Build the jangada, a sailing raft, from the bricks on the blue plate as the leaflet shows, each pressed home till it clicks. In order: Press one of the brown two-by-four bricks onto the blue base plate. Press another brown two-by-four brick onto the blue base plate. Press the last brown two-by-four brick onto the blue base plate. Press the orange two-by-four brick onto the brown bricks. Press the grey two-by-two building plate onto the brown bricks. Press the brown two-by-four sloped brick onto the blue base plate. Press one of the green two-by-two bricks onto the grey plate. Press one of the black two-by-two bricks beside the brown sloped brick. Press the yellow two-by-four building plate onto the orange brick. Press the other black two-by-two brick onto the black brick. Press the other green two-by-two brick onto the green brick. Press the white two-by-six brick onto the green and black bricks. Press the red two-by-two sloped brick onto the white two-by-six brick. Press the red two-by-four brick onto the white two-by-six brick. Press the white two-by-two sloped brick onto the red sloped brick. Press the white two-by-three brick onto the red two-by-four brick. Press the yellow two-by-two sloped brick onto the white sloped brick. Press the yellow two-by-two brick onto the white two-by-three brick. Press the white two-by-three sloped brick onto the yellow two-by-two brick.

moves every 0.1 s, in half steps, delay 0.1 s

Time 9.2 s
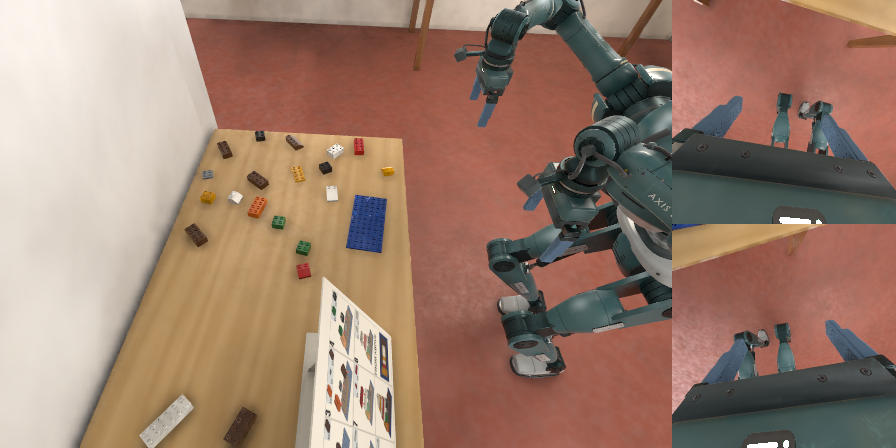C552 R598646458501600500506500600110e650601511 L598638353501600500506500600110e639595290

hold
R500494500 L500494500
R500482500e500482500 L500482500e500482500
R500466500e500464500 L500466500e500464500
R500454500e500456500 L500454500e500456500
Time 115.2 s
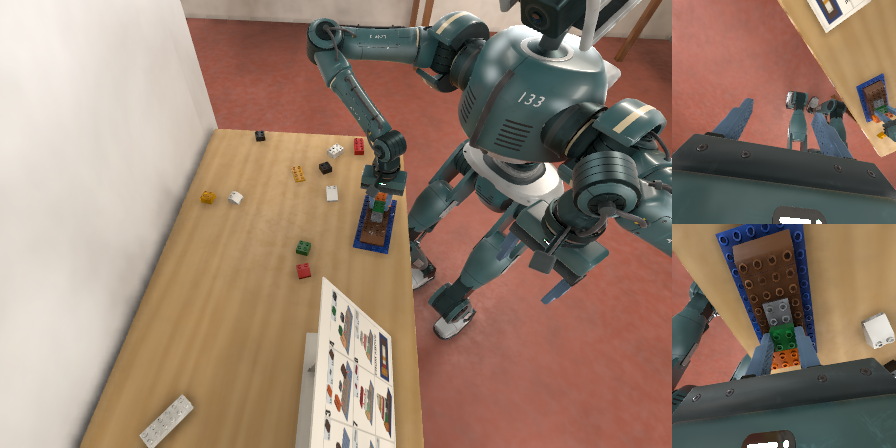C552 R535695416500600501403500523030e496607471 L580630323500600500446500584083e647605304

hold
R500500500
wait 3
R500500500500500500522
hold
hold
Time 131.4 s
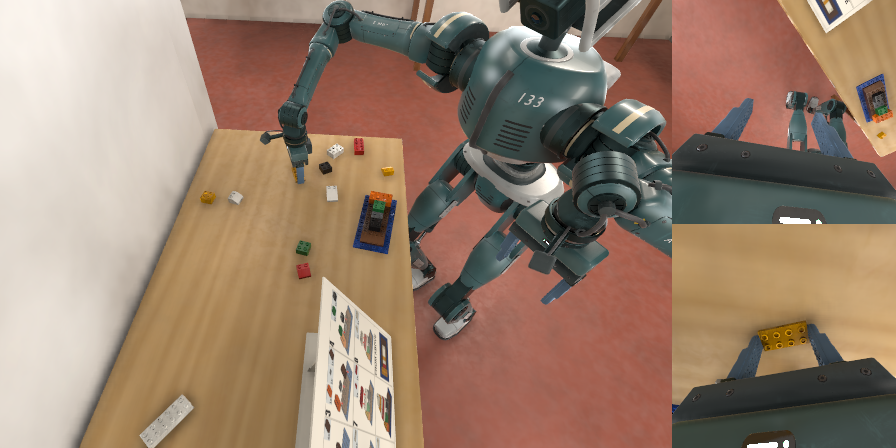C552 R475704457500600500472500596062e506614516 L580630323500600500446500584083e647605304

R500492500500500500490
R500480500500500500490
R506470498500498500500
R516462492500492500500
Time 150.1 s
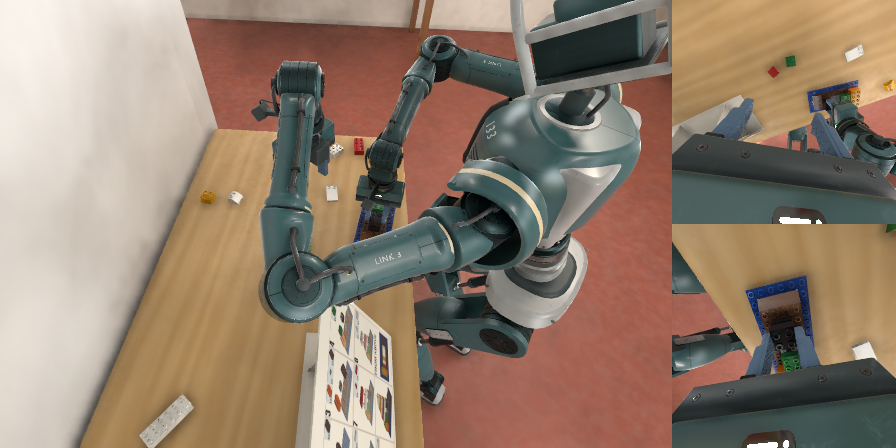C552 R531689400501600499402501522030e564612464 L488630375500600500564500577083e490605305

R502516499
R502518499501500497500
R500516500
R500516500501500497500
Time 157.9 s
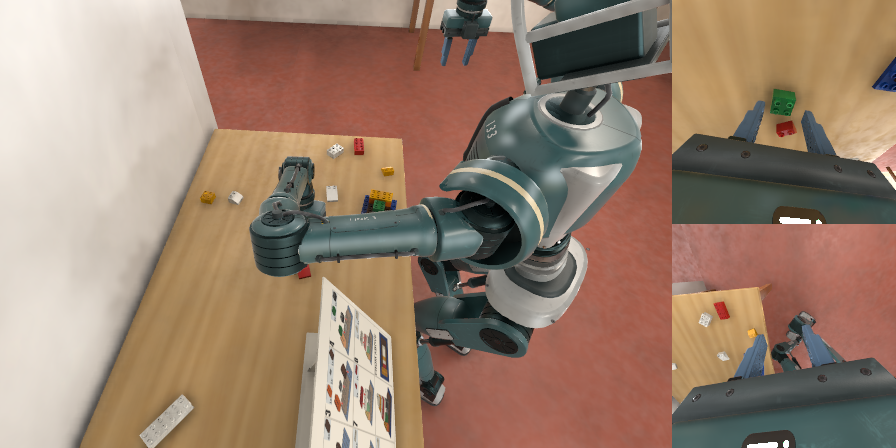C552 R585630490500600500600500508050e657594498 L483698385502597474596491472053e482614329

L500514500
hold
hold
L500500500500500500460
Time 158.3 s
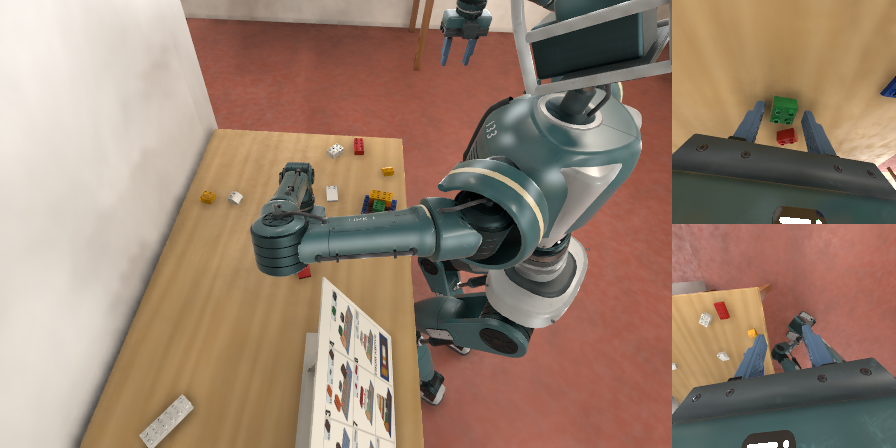C552 R585630490500600500600500508050e657594498 L483701385502597474596491472053e482616330

L500500500500500500460
L500500500500500500460
L500500500500500500461
hold
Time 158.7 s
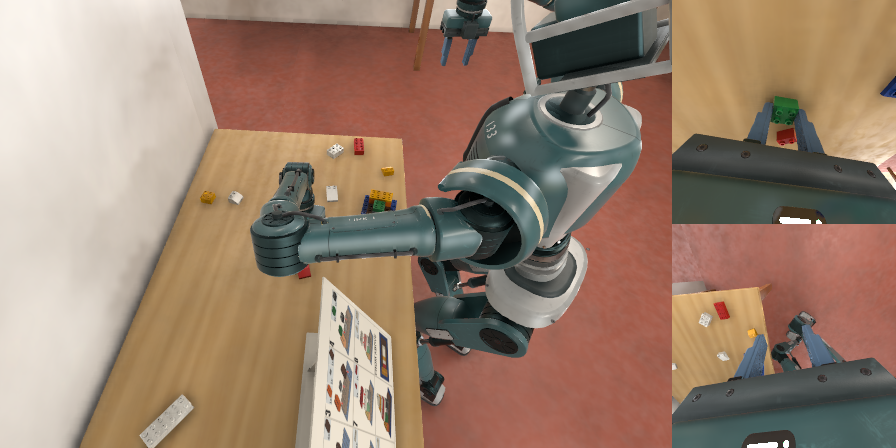C552 R585630490500600500600500508050e657594498 L483701385502597474596491472031e482616330

hold
L500498500
L500488500
L502474499
L510454505
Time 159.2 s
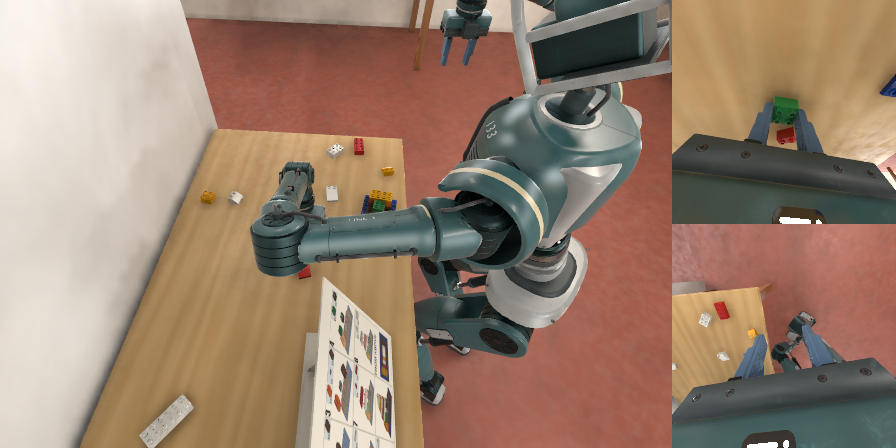C552 R585630490500600500600500508050e657594498 L482700385501597474596491472031e482615330

L524440513
L550442529498498501500e498472524
L577456545e496478548
L593470554497498499500e497488563
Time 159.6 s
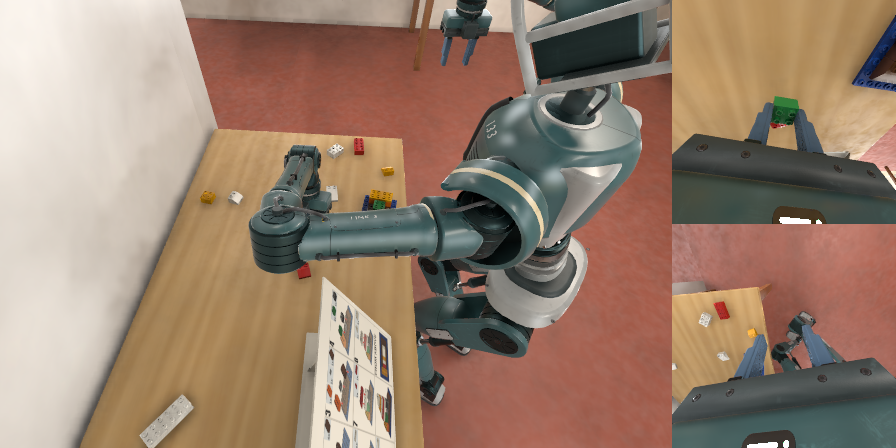C552 R585630490500600500600500508050e657594498 L488689388501597474596491473031e482611331

Re502498499 L598480556499496498500e501494576
L600486556e503500582
L601490558500496500500e511496592
L598496556
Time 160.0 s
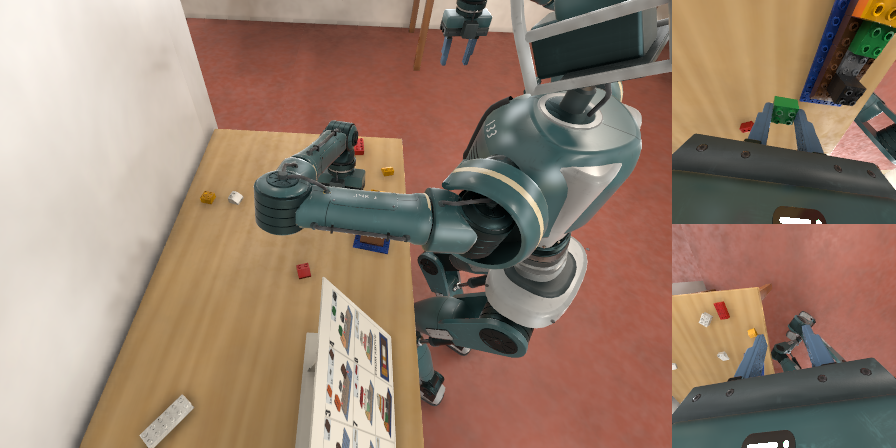C552 R585630490500600500600500508050e657593498 L510683401502596474596491475031e482609347

L593494554500498500500
L580498546
L561506536502498499500
L533512520
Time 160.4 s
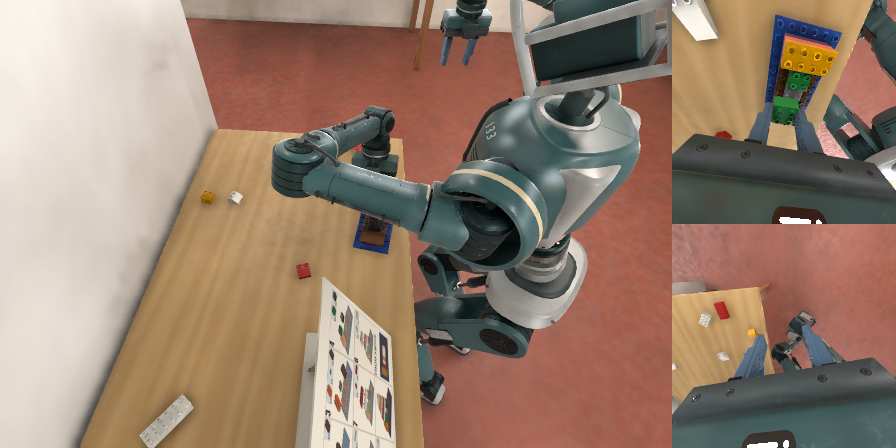C552 R585630490500600500600500508050e656594498 L530682412502596473597492476031e487610367

L511516507
L501512502
L500506500
L500504500
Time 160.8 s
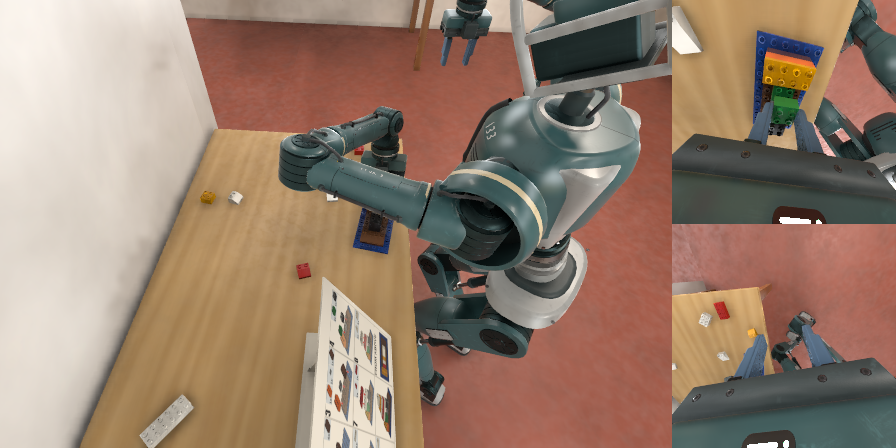C552 R585630490500600500600500508050e656594498 L535685415503597474597491477031e488612371

hold
hold
hold
L499508504499498498500
L499516509501496497500
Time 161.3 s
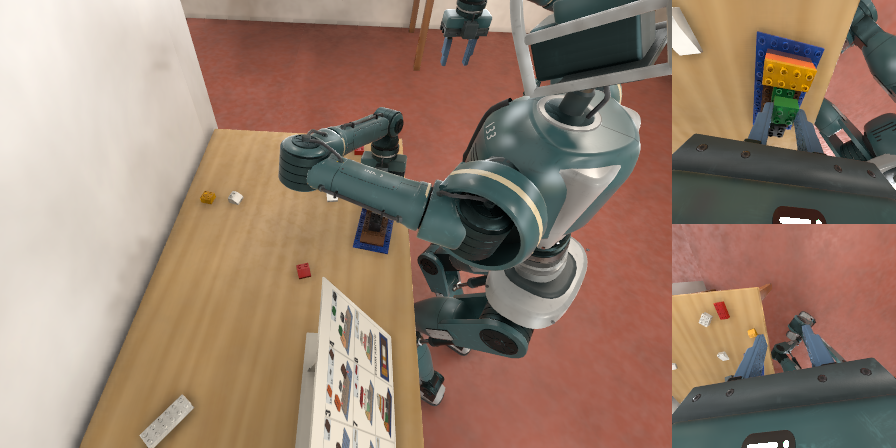C552 R585630490500600500600500508050e657594498 L535685415503597474597491477031e488612371

L499516509
L499510504
L501506502
L500504500
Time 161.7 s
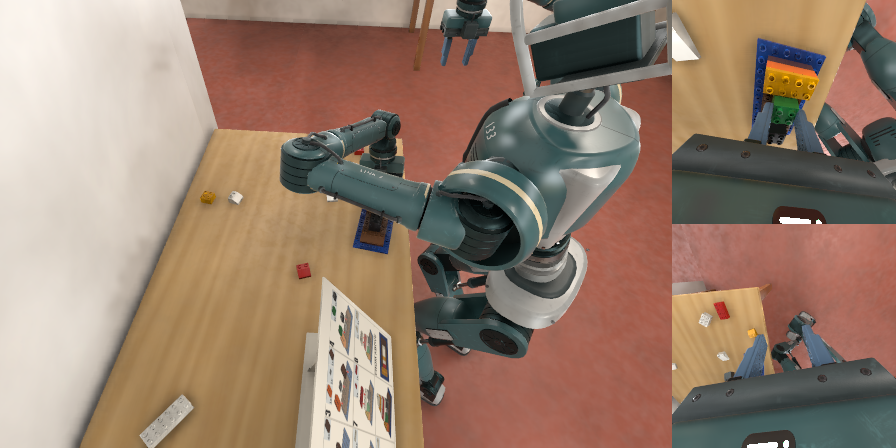C552 R585630490500600500600500508050e657594498 L535688416504597475597490479031e489614372

L500504500
hold
hold
L501502502500502500500
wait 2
L500502500502500499500
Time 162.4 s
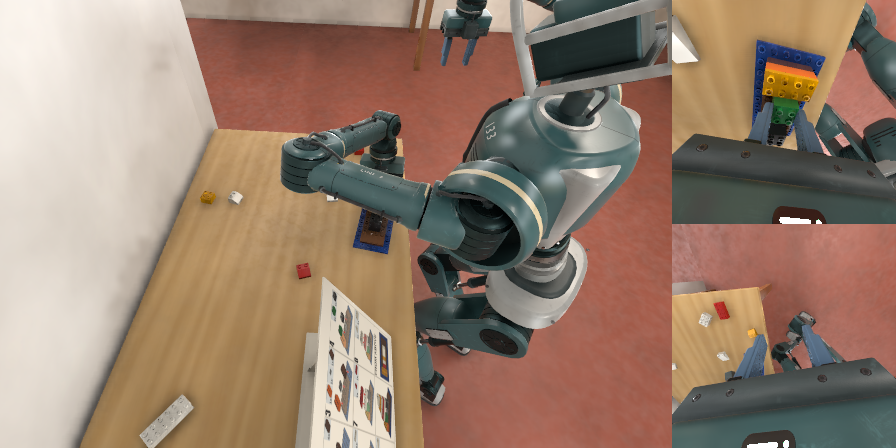C552 R585630490500600500600500508050e657594498 L535689417504597475597490478031e489614372

L500508500
L500514500
L500518500499500498500
L500516500
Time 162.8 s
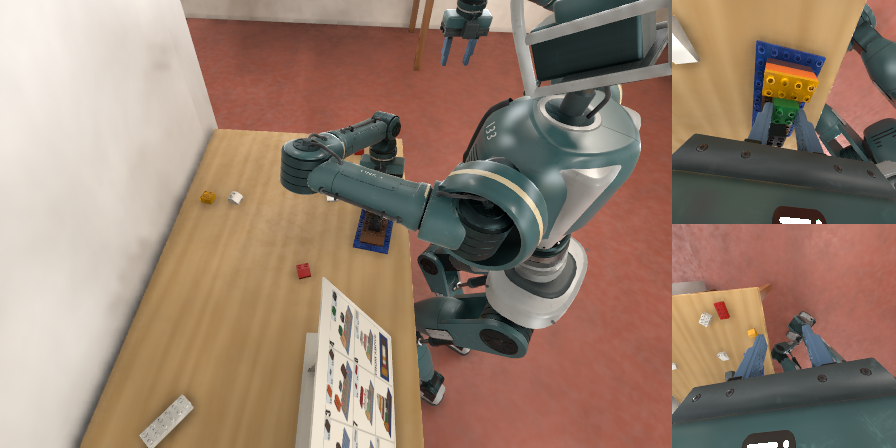C552 R585630490500600500600500508050e657594498 L535690417504597475597490478031e489615372

L500514500500500500500
L500514500501500502500
L500508500
L500502500
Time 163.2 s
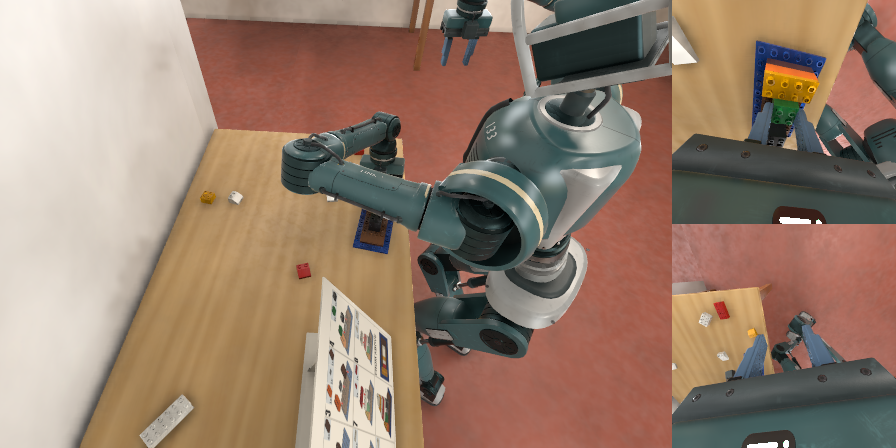C552 R585630490500600500600500508050e657594498 L535690417503597475597491478031e489615372

L500500500
Le500496500
hold
hold
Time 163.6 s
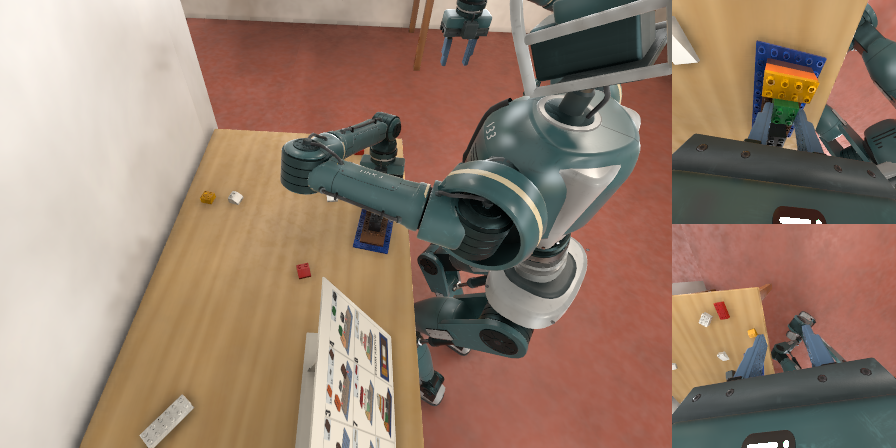C552 R585630490500600500600500508050e657594498 L535690417503597475597491478031e489615372

L500500500499500498521
hold
hold
hold
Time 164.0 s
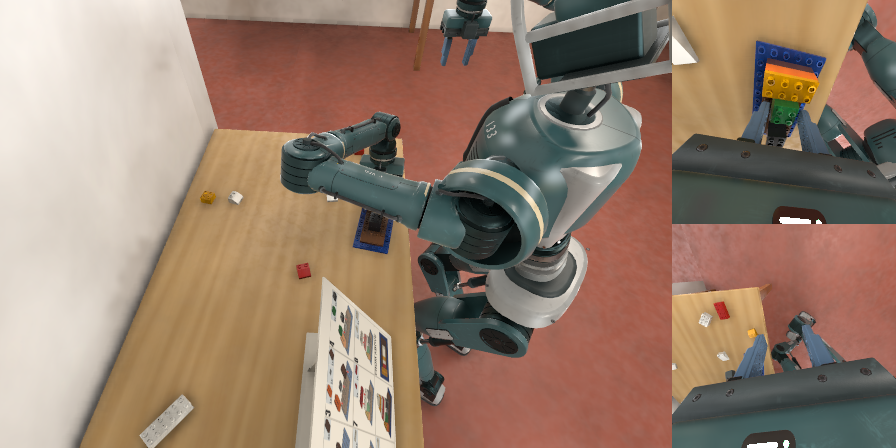C552 R585630490500600500600500508050e657594498 L535690417504597475597490478050e489615372

L500498500
L500486500
L499474496
L490468484501502502500
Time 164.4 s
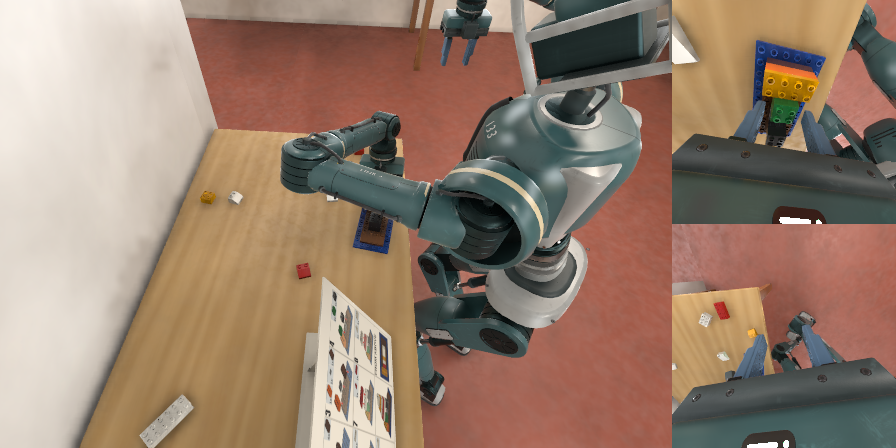C552 R585630490500600500600500508050e657594498 L535688417504597475597490478052e489614372

L477468470
L455478446500506500500e477478434
L437490423500508500500e473482406
L426500411502510499500e477488387
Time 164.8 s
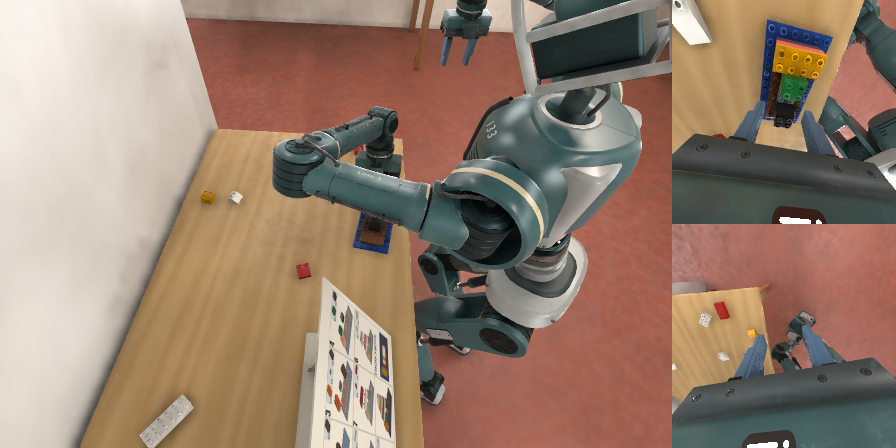C552 R585630490500600500600500508050e657594498 L527682408502597475596491475052e484609357

L425506408503510501500
L424508406501510502500
L422508406501510502500
L423508408501510502500e516500378
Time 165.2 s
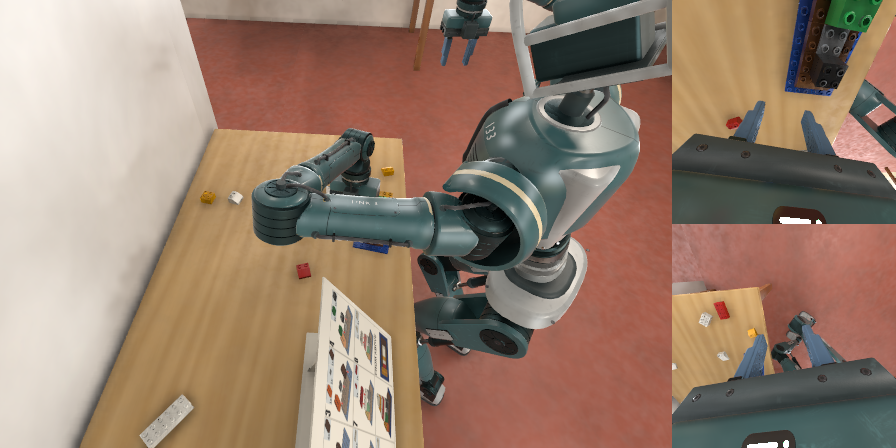C552 R585630490500600500600500508050e657595498 L510683387500597477594493467052e482609329

L423508408501510502500
L423510408501510502500
L421510407501510502500
L419508410503510503500
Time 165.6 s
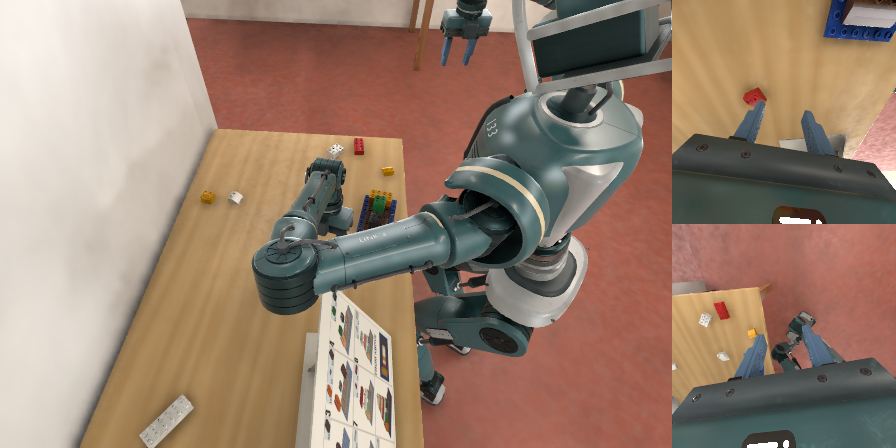C552 R585630490500600500600500508050e657594498 L493685366497597478592494461052e490610303

L419508410503510503500
L419508410501510504500
L419510410501512504500
L419510408501512504500
